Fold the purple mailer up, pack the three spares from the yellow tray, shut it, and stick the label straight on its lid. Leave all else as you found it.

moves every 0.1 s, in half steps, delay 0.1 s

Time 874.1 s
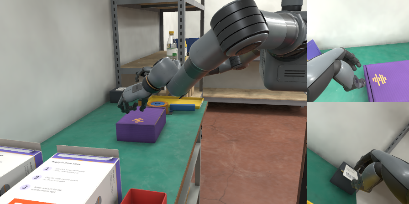C516 R476586650436575516427434519028t517525623i526569624m506569625r487540566e604561603 L479577495496586551600505500035t517479623i526427625m506427625r487460566e540506392

R460542507506502521500
R465518503
R471500504
R474496507500500500500
R483498503
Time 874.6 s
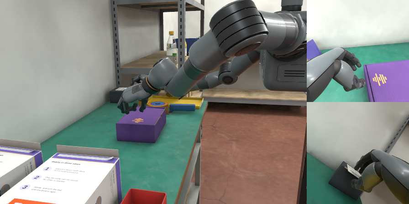C516 R467593653428567519436425518028t517525623i526569624m506569625r487540566e589563593 L479577495496586551600505500035t517479623i526427625m506427625r487460566e540506392

hold
hold
R502498501
hold
hold
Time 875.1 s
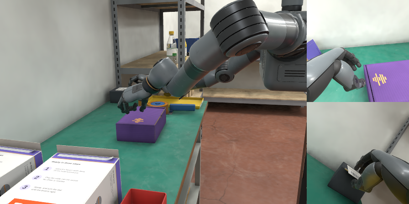C516 R465592653428567519436426518028t517525623i526569624m506569625r487540566e586561592 L479577495496586551600505500035t517479623i526427625m506427625r487460566e540506392

R499500502
hold
hold
R500498500
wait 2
Rt500505500i500496500m500495500
hold
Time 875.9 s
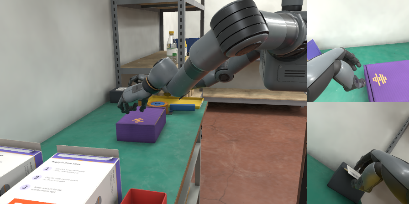C516 R465592653428567519436426518028t517525623i526569624m506569625r487540566e585561592 L479577495496586551600505500035t517479623i526427625m506427625r487460566e540506392

Ri500496500m500495500
Rt500503500i500496500m500495500
Rt500503500i500496500m500495500
Rt500503500i500496500m500495500
Rt500503500i500496500m500494500
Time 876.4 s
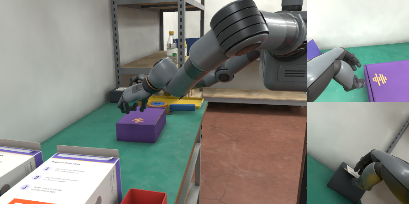C516 R465592653428567519436426518015t517530623i525563624m506562625r487540566e585561592 L479577495496586551600505500035t517479623i526427625m506427625r487460566e540506392

Rt500503500i500496500m500494500
Rt500504500i500496500m500494499
Ri500495500m500495499
Rt500504500i500495500m500499499
Rt500505500i500495500
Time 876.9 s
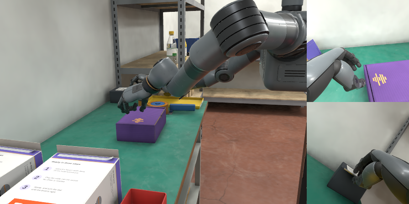C516 R465592653428567519436425518005t517534624i524557625m506555625r487540566e585561592 L479577495496586551600505500035t517479623i526427625m506427625r487460566e540506392

Rt500501500i500499500m500498499
Rt501505499i500498499m500496499r500500499
Rt501508497i500496498m500494498r500500497
Rt501511496
Rt501509497i500496498m500494497r500500497
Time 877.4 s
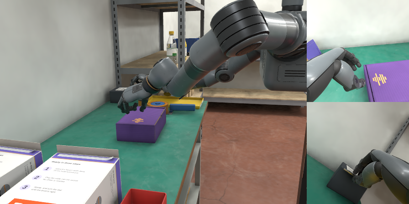C516 R465592653428566519436425517002t517536624i524554625m506554625r487540565e585561592 L479577495496586551600505500035t517479623i526427625m506427625r487460566e540506392

Rr500500497
Rt501506498
Rr500500497
Rm500494497r500500497
hold
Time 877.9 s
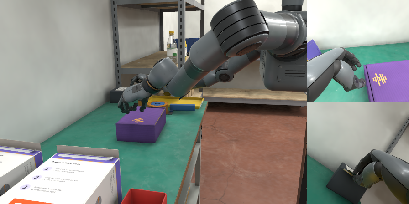C516 R465592653428566520436425517000t517538623i524554624m506554625r487540560e585561592 L479577495496586551600505500035t517479623i526427625m506427625r487460566e540506392

Rr500501498
hold
hold
R506500499r500501499 L496498509491512499500
R511492498 L492498516485524497500
R521482494 L492498519481528497500
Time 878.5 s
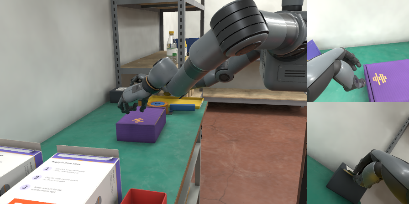C516 R465591653428567520436425517000t516539623i524554624m506554624r487542557e587561593 L478577496500588547600504494035t517479623i526427625m506427625r487460566e538505394

R533468491 L495498518481528497500
R544444488i500496499m500496499r500501499 L495496518481528497500
R548428489i500496499 L491498521481528497500
R542418487t501504499m500499500 L491500521479528498500
R531416482t501505498m500498499 L491498521479530498500e476466544
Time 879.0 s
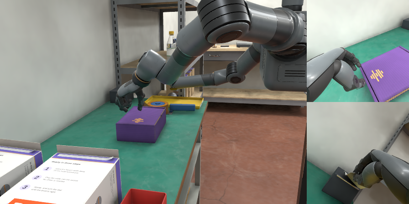C516 R476578651428567520436426518000t517539622i524553624m506551623r486543556e607562603 L477577501513595529594497467035t517479623i526427625m506427625r487460566e532498403

R520444451t501506498 L492498519481530497500
R515480416i500496498 L489498519481528497500
R510498401t501505499i500496499 L489500519479528498500
R510498401501498503500t501506498e527530474 L489498519479528498500
R512498400e522532471 L491498521481528497500
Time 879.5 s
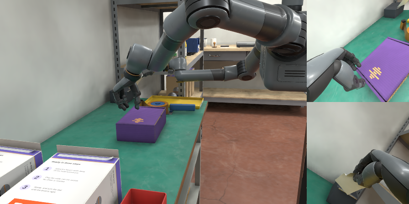C516 R481568633428567520436425518000t517539622i524553624m506550623r486543556e618565603 L474577505520598506582486445035t517479623i526427625m506427625r487460566e526492416

R513498401502498504500t501507498e519534467 L493498522481528497500
R512498400502498504500t500505499m500499500e516534465 L491498521479530498500
R510500401499498504500t500506498i500496498m500498499e513532463 L491498521479530498500
R510500401t500504499i500497499m500499500 L490500522481528497500
R512498400501498503500i500497499 L491500521482526498500
